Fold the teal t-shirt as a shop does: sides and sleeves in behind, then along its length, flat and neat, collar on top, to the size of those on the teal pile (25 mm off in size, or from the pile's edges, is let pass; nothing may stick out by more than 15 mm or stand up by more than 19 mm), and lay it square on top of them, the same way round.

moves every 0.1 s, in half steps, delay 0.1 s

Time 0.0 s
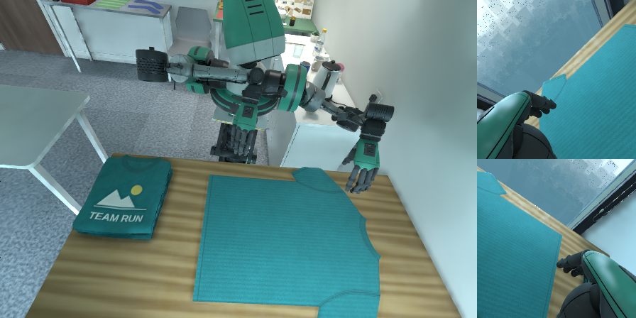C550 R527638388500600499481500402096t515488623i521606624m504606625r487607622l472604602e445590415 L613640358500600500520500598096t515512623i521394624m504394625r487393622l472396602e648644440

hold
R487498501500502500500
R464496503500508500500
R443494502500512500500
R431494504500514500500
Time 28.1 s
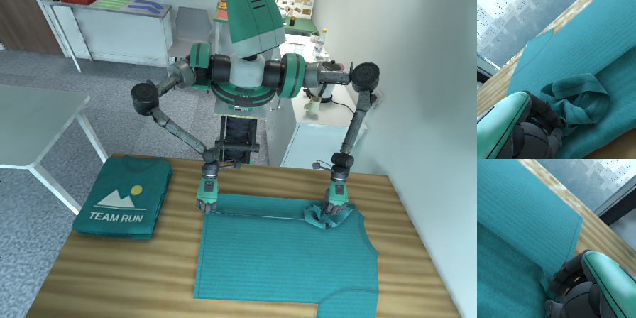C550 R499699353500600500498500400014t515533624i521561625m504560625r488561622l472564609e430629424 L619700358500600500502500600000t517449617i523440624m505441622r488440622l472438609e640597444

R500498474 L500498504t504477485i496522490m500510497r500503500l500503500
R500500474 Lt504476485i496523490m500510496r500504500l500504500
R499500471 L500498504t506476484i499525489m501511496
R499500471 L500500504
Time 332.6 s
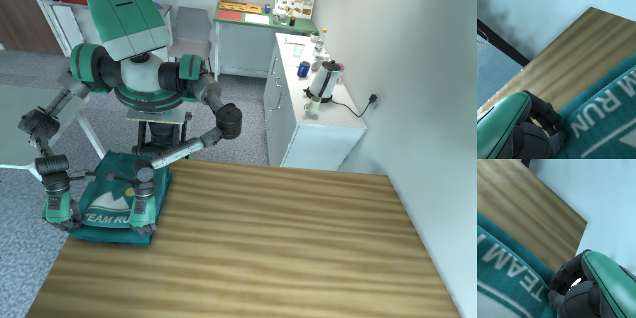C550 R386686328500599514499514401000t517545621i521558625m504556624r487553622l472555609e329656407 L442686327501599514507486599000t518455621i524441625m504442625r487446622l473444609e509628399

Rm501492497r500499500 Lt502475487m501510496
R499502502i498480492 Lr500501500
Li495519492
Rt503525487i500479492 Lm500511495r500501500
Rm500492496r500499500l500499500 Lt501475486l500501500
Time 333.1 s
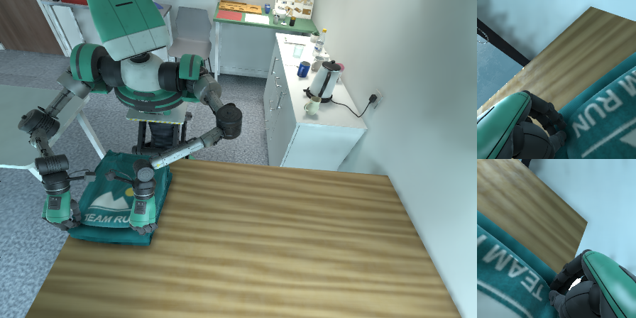C550 R386686328500599514499514401000t515546621i516559625m504555624r487552622l473554609e329656407 L442686327501599514507486599000t518455621i524441626m505442625r487447622l473445609e509628399

Ri501478491 Li497521491m500511495
Rt502523487m500491496r500498500l500498500
Ri491483493
Ri493482492m501490496 Lt503474486r500501500
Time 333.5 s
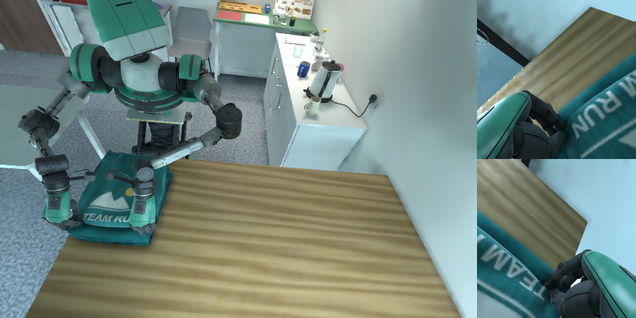C550 R386686328500599514499514401000t516550620i526555625m504556625r487551622l473553609e329656407 L442686327501599514507486599000t517455621i523441626m504442625r487448622l472446609e509628399

Ri495480491
Rm501489495r500499500
Rl500499500
Lm501512495
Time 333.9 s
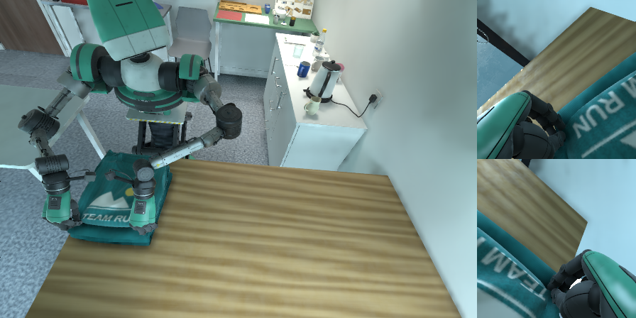C550 R386686328500599514499514401000t514551619i525555626m504557626r487550622l473552609e329656407 L442686327501599514507486599000t517454621i523441626m504442625r487449622l472446609e509628399

Rt505521488
hold
Li497522491l500501500
R502496501t505521488 L500500500
R503492499 L500496500
R502488496 L501492498t502473485r500501500
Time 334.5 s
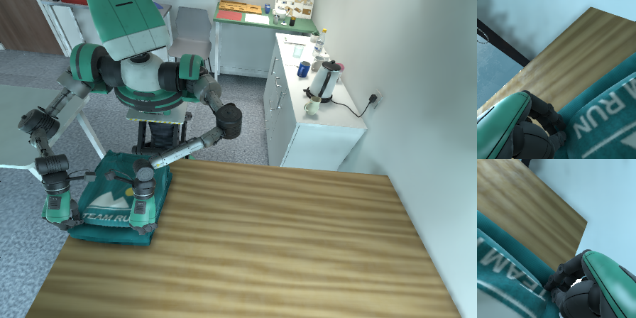C550 R386685328500599514499514401000t514551620i526554625m504557626r487550622l473551609e329655406 L442685327501599514507486599000t518455622i524442626m505442626r487449622l472447609e509628399

R500488496m501488494 L499490497
R500486496500498500500 L500488496
R502486496 L498486495498502499500
R500484494 L498486495
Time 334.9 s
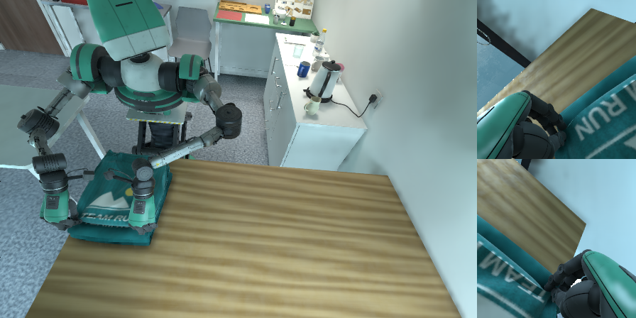C550 R386683327500599514500514401000t514551620i526554625m504557626r487550622l473551609e330654406 L442683327501599514507486599000t518455622i524441626m505442626r487450622l472447609e509627399

R500486494 L499488493
R499486491497500501500 L499488493
R499486491 L499488491497500501500
R500486489 L499488491
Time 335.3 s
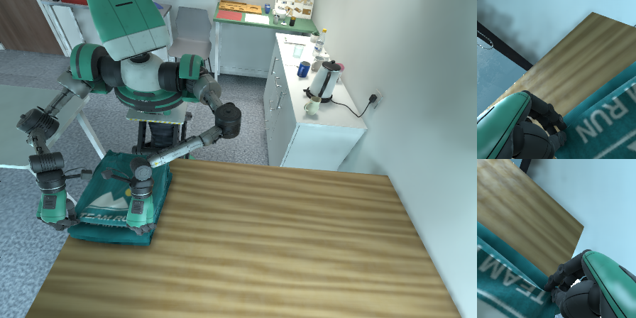C550 R386680325500599513500513401000t514551620i526554625m504557626r487550622l473551609e331653404 L441681325501599513508487599000t518455622i524442626m505443626r487450622l472447609e508626399

R498488488498500499500 L500490489
R498490488 L497490490498500499500
R498490488496500500500 L498490488
R498490488 L496492490497500501500
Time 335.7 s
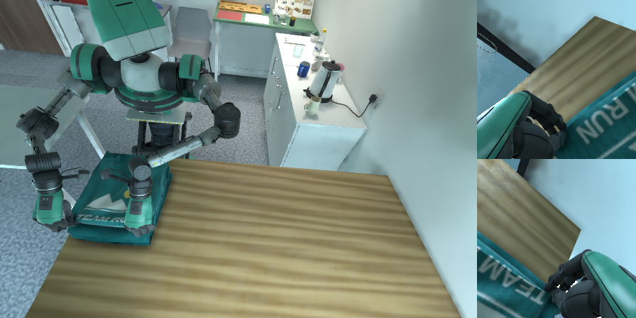C550 R386678323500599512500512401000t514551620i526554625m504557626r487550622l473551609e332652404 L441679323501599512508488599000t518455622i524442626m505443626r487450622l472447609e507626398

R498492488 L497492490497500501500
R499494491 L497494490
R499496493 L499494491
R498498495498500499500
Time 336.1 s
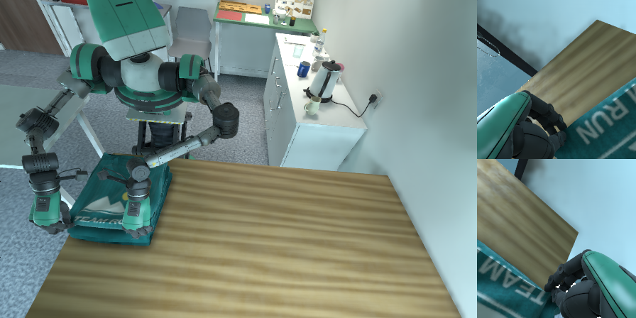C550 R386677321500599511500511401000t514552620i526554625m504557626r487550622l473551609e332651403 L440678321501599511508489599000t518455622i524442626m505443626r487450622l472447609e506626397

R499498497
hold
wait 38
R499500497 L499500497
R500500496 L498500495498500499500
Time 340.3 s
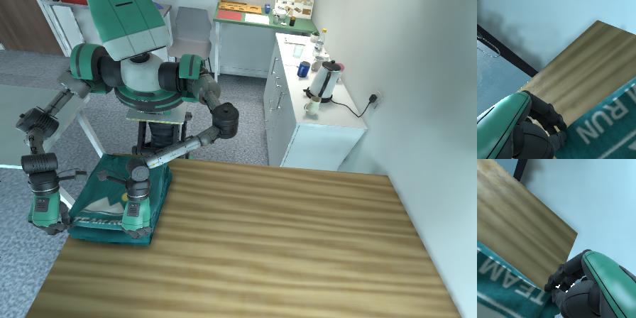C550 R386677321500599510500510401000t514552620i526554625m504557626r487550622l473551609e332651403 L440678321501599511508489599000t518455622i524442626m505443626r487450622l472447609e506626397

R500500494 L497500492
R499498493497500501500 L499500493
R499498491 L499500493497500501500
R499500491 L497498492
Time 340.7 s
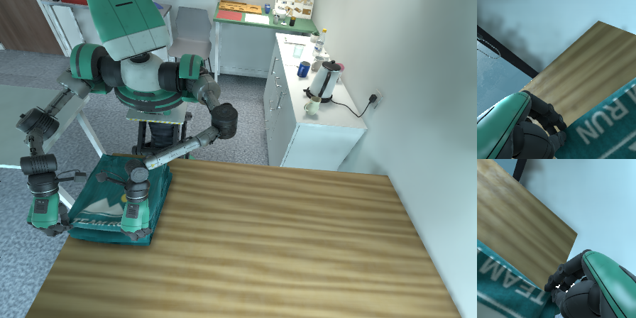C550 R385677319500600509500509400000t514552620i526553625m504557626r487550622l473551609e333651402 L440678319501600510508490599000t518455622i524442626m505443626r487450622l472447609e505626397

R499500491498500499500 L497498492
R499500493 L497500492498500499500
R499500493498500499500 L499502493
R500500494497500501500 L499502493497500501500
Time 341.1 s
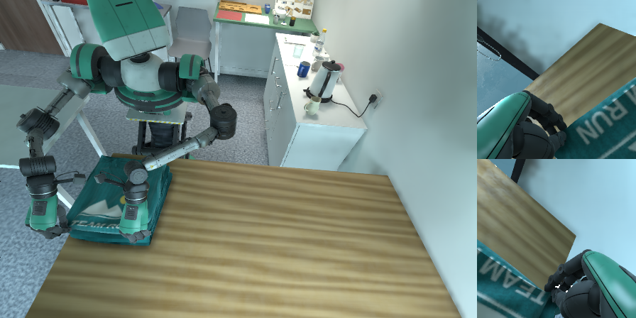C550 R385677317500600509500509400000t514552620i526553625m504557626r487550622l473551609e334651402 L439678317501600508508492599000t518455622i524442626m505443626r487450622l472447609e504626396

R500500494496500500500 L499500493497500501500
R500502494 L499502493
R500504496 L499504493498500499500
R500506496 L498506495
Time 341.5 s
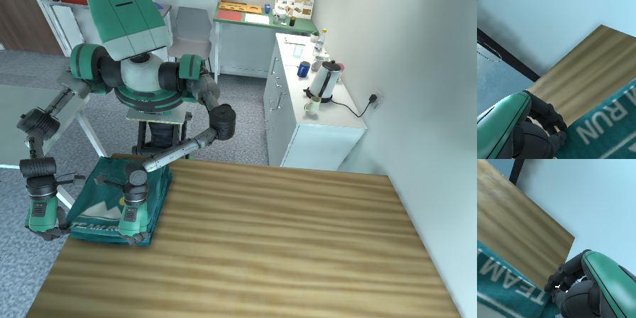C550 R385677316500600507500507400000t514552620i526553625m504557626r487550622l473551609e334651402 L439679316500600507508493599000t518455622i524442626m505443626r487450622l472447609e503627396

R500510496 L500508496498500499500
R500512496498500499500 L500510496
R499512497 L499510497
R499510497 L499510497497500501500
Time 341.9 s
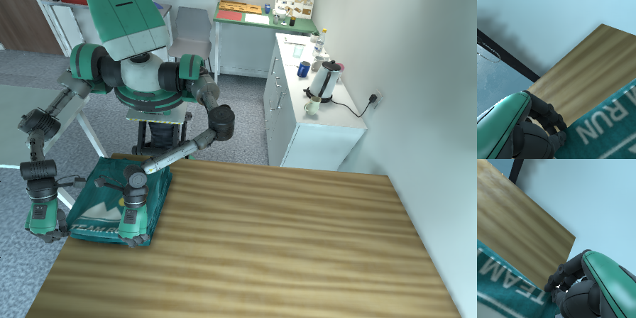C550 R385679315500600506500506400000t514552620i526553625m504557626r487550622l473551609e334652402 L439680315501600506508494600000t518455622i524442626m505443626r487450622l472447609e502628396

R501510498 L501512498
R501510498 L501512498
R500510500497500501500 L501510498
R500508500 L500508500
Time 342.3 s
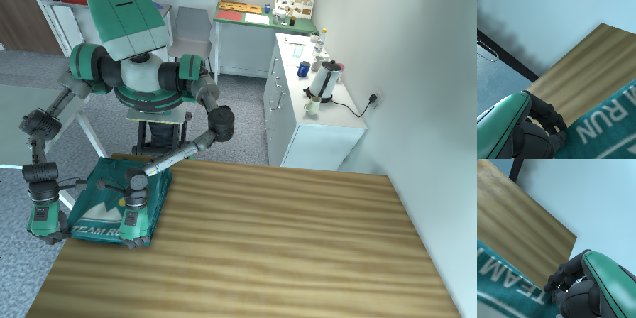C550 R385682314500600506500506400000t514552620i526553625m504557626r487550622l473551609e334653403 L439683314500600505508495600000t518455622i524442626m505443626r487450622l472447609e502629396

L500504500
Le498492499
R500500500
hold
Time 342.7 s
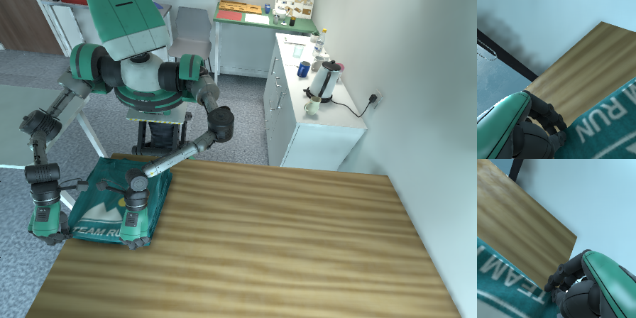C550 R385683314500600505500505400000t514552620i526553625m504557626r487550622l473551609e334653403 L439684314500600505508495600000t518455622i524442626m505443626r487450622l472447609e502628396

hold
L500500500
hold
L500500500
hold
hold
L500500500
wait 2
Rt504516491i494485493m501489495r500501500l500501500 Lt501477488i496519492m500511495r500499500
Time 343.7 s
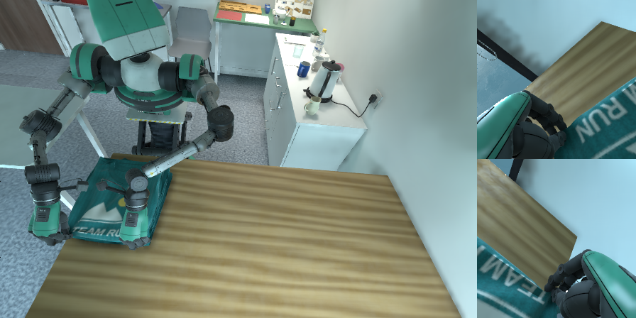C550 R385683314500600505500505400000t514552620i526553625m504557626r487550622l473551609e334653403 L439684314500600505508495600000t518455622i524442626m505443626r487450622l472447609e502628396

R501500498t502503499i495493497m501493497r500503500l500504500 L501500498t499491496i496511496m500506497r500496500l500497500
R499500497498500499500t501487504i496502499m500500499r500509500l501506500 L502500496498500499500t498507502i497502499m499500499r500492500l499494500
R500498496t502486505i498502500m500498499r500506500l500506500 L500500496t498508502m500501499r500494500l500494500
Rt503478505i498507500m500503499r500509500l500507500 L499498497497500501500t498514503i499497500m500495500r500492500l500493500
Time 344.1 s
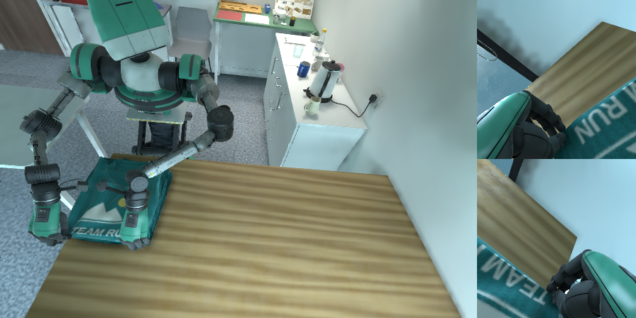C550 R385683314500600504500504400000t513544622i521556625m504557625r487556622l473556609e334653403 L439684313501600504508496600001t516459623i521443625m504443625r487443622l472443609e502628396

R502498496497500501500t503488503i499503500m500501500r500502500l499504500 L499498497497500501500t499508502i500499500m500498501r500498500l501497500
Rt501491501i500507500m500507500r500506500l500508500 L501500498t499508501i500494500m500494500r500494500l500493500
R501500498t499500500i500501500m500502500r500501500l500503500 L501500498498500499500t500499500i500499500m499500500r500499500l500499500
R499500497498500499500t499497499i500505500m500506500r500506500l500507500 L499500497t500504500i500494500m500495500r500494500l500494500
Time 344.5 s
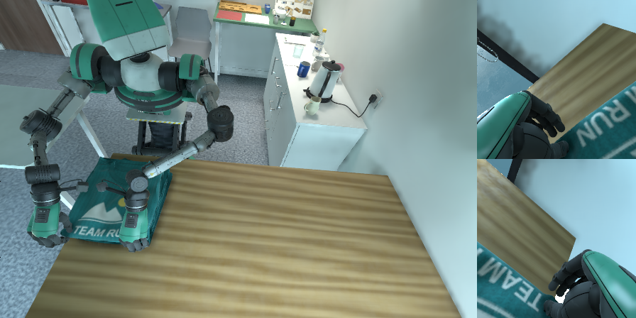C550 R385683313499600503500503400016t515531625i521562625m504562625r487561622l473564609e335653403 L439684312500600503508497600015t515468625i521439625m504439625r487438622l472436609e502629396

R500500496t500501499i500501500m500501500r500501500l500501500 L500498496497500501500t500499499i500499500m500499500r501500500l500499500
R499494497498500499500t500496500i500504500m500504500r500505500l500504500 L501494498t500505500i500496500m500495500r500496500l500495500
R500488500t500499500i500501500m500501500r500502500l500501500 L502488501t501500500i500501500m500500499r500501500l501500500
R500482500t500496500i500503500m500503500r500504500l500503500 L500482500t500504500i500496500m500496500r500496500l500496500
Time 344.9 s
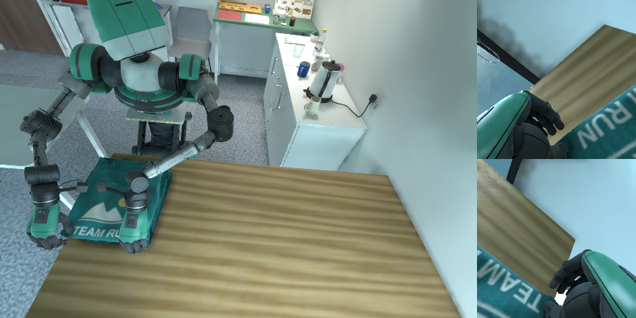C550 R385682312500600502500502400021t515529624i521565625m504565625r487565622l472567609e334653403 L439683312500600502508498600020t515471625i521436626m504435625r488435622l472433609e502628396

R499480502t500499500i500501500m500501500r500501500l500501500 L500478500500502500500t500501500i500499500m500500501r500499500l500499500
R501476503500498500500t500497500i500503500m500503500r500503500l500503500 L499476502t500504500i500496500m500496501r500496500l500496500
R499476502t500499500i500501500m500501500r500501500l500501500 L501476503t500501500i500499500m500499500r500499500l500499500
R501474503500498500500t500498500i500502500m500502500r500502500l500502500 L500474504500502500500t500503500i500498500m500497500r500497500l500498500
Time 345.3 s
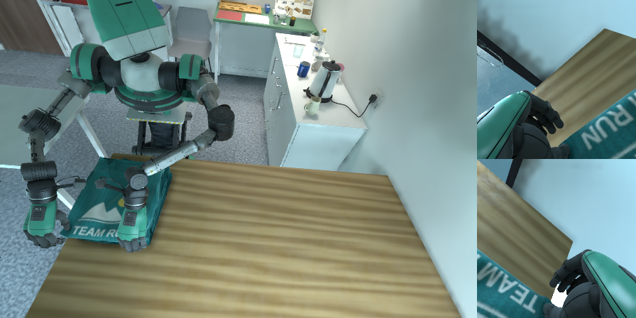C550 R385677313500600502501502400025t515527624i521567625m504567625r487568622l472570609e334651402 L439679312500600502509498600025t515473625i521433626m504433626r488433622l472430609e503627396

R501474503 L500474504t500500499i500501500m500500499r500500499l500501500
R501474503502498501500t500498500 L502474505503502499500t500502500i500498500m500499500r500498500l500498500
R500474504504498500500i500501500l500501500 L501476507m500499500
R499474508504498500500 L500474511504500500500
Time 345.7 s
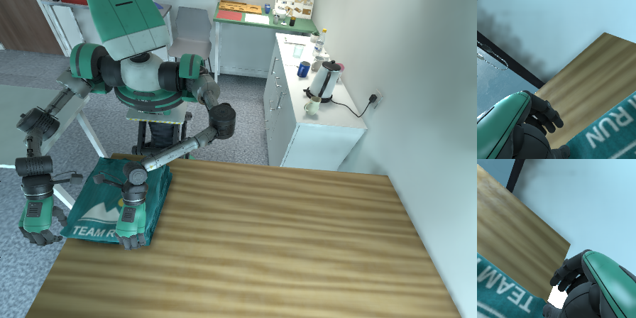C550 R385672313500600503502503400028t515525624i521568625m504568625r487569622l472571609e335649401 L439674313500600503510497599027t515474624i521432626m504432625r488431621l472429609e503625396

R499474513504496500500m500501500r500501500l500501500 L501474513504502500500
R500474515504496500500 L502474516504502500500
R501472518504498500500e493484497 L502476520504502500500
R501474520506498500500 L502476522505500498500
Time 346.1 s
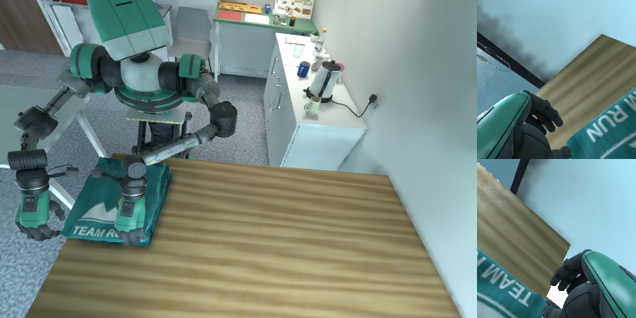C550 R385667316500600506505506400029t515525624i521569625m504569625r487570622l472571609e334647401 L440669317501600506511494599029t515475624i521431626m504431625r488431622l472429609e505623397

R500476522 L501476524507500499500e508482506
R501478524504496500500 L501476524
R500478526504496500500i500501500 L502478527504502500500t500501500
R500478526506498500500 L504480528504502500500
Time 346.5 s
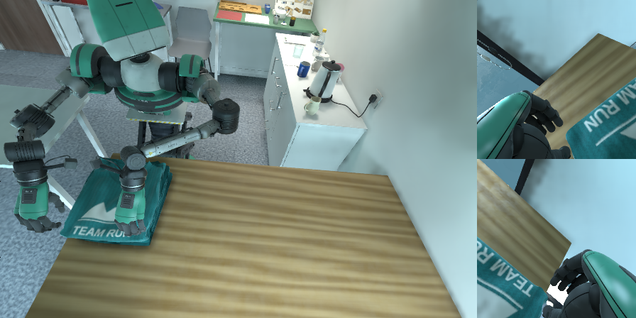C550 R385663321500600509507509401029t515525624i521569625m504569625r487570622l472571609e332645401 L440664322501600509511491599029t515475624i521431626m504431625r488431622l472429609e507620398

R500482526506498502500 L503482529504502500500
R501484524504498502500 L501486529504500500500
R501486524504498500500 L500486526504500500500
R502488522 L501488524
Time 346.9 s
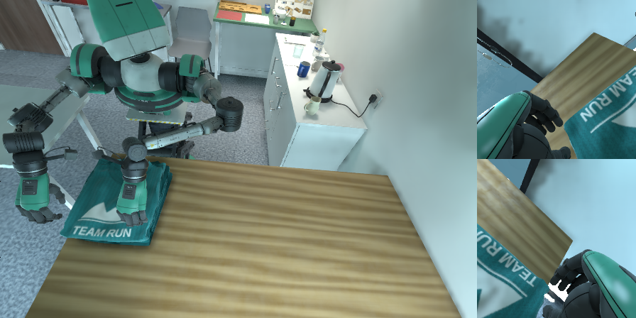C550 R385659326499599512508513401030t515525624i521569625m504569625r487570622l472571609e331645401 L441661328502599512512488599030t515476624i521431626m504431625r488431622l472429609e509619400

R501490520502498501500 L502488520503502499500
R501492513502498501500 L501494513
R500496506 L500496506502500501500
L499500502
